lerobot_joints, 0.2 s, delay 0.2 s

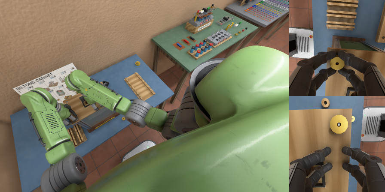R joints -30 5 56 46 129 135 -22, 496 43 1014, 0 0 -100, -100 -2 0, 20, tips 18 -18 147, 18 18 146, -18 19 147, -18 -18 147. L joints 1 -22 86 40 132 130 -44, 489 205 1020, 0 0 -100, 100 8 0, 2, tips 19 9 146, 18 -9 146, -18 -8 146, -18 10 147. Torso joints 844. Base. Camera 83 -36 1672, 40 -26 -88, -56 -83 0
{"right_j1.pos": -30.0, "right_j2.pos": 4.6, "right_j3.pos": 56.0, "right_j4.pos": 46.1, "right_j5.pos": 129.4, "right_j6.pos": 135.3, "right_j7.pos": -21.8, "right_grip.pos": 16, "right_thumb_x.pos": 18.2, "right_thumb_y.pos": -18.4, "right_thumb_z.pos": 146.8, "right_index_x.pos": 18.4, "right_index_y.pos": 17.6, "right_index_z.pos": 146.4, "right_middle_x.pos": -18.4, "right_middle_y.pos": 18.8, "right_middle_z.pos": 146.5, "right_ring_x.pos": -18.4, "right_ring_y.pos": -17.7, "right_ring_z.pos": 146.6, "left_j1.pos": 0.9, "left_j2.pos": -22.2, "left_j3.pos": 85.9, "left_j4.pos": 40.2, "left_j5.pos": 132.5, "left_j6.pos": 130.4, "left_j7.pos": -43.7, "left_grip.pos": 2, "left_thumb_x.pos": 18.6, "left_thumb_y.pos": 9.2, "left_thumb_z.pos": 146.3, "left_index_x.pos": 18.4, "left_index_y.pos": -9.0, "left_index_z.pos": 146.3, "left_middle_x.pos": -18.4, "left_middle_y.pos": -8.2, "left_middle_z.pos": 146.0, "left_ring_x.pos": -18.4, "left_ring_y.pos": 10.2, "left_ring_z.pos": 146.7, "t1.pos": 844.2, "forward.pos": 0.0, "left.pos": 0.0, "turn_left.pos": 0.0}

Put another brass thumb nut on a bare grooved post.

{"right_j1.pos": -30.0, "right_j2.pos": 4.9, "right_j3.pos": 54.4, "right_j4.pos": 46.0, "right_j5.pos": 130.3, "right_j6.pos": 134.0, "right_j7.pos": -20.7, "right_grip.pos": 16, "right_thumb_x.pos": 19.2, "right_thumb_y.pos": -17.4, "right_thumb_z.pos": 146.8, "right_index_x.pos": 18.4, "right_index_y.pos": 18.7, "right_index_z.pos": 146.4, "right_middle_x.pos": -18.4, "right_middle_y.pos": 15.8, "right_middle_z.pos": 146.5, "right_ring_x.pos": -18.4, "right_ring_y.pos": -21.6, "right_ring_z.pos": 147.9, "left_j1.pos": 1.0, "left_j2.pos": -23.4, "left_j3.pos": 91.3, "left_j4.pos": 33.4, "left_j5.pos": 135.4, "left_j6.pos": 126.1, "left_j7.pos": -86.0, "left_grip.pos": 0, "left_thumb_x.pos": 18.5, "left_thumb_y.pos": 7.9, "left_thumb_z.pos": 145.8, "left_index_x.pos": 18.4, "left_index_y.pos": -8.2, "left_index_z.pos": 146.2, "left_middle_x.pos": -18.4, "left_middle_y.pos": -8.8, "left_middle_z.pos": 146.1, "left_ring_x.pos": -18.4, "left_ring_y.pos": 8.5, "left_ring_z.pos": 145.8, "t1.pos": 843.7, "forward.pos": 0.0, "left.pos": 0.0, "turn_left.pos": 0.0}
